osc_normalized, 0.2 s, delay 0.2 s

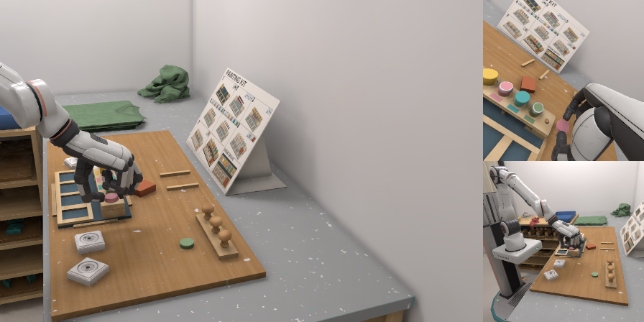R 589 -22 878, 3 0 -100, 97 22 3, 14, tips 24 41 154, 25 90 157, 9 63 92, -14 60 82, -31 58 74. Base. Camera 733 -1030 1416, 14 91 -40, 99 -14 4

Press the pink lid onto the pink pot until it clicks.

[-0.048, 0.259, 0.023, 0.000, 0.000, 0.000, 1.00, 0.000, 0.000, 0.000, 0.000, 0.000, 0.000, 0.000, 0.000, 0.000, 0.000, 0.000, 0.000, 0.000, 0.000, 0.000, 0.000, 0.000, 0.000]
